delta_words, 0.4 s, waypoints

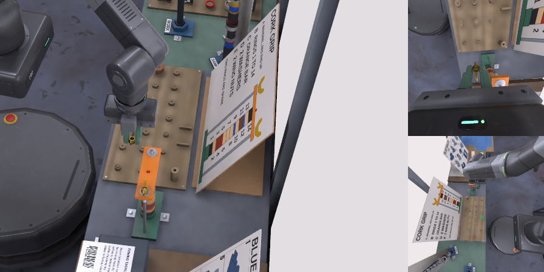R -80 1222 926, 1 100 0, 100 -1 -9, 15. Base. Camera 1402, 6 79 61, 100 -7 0

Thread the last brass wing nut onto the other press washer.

R right 45 up 37 near 40 close 14 B500500500
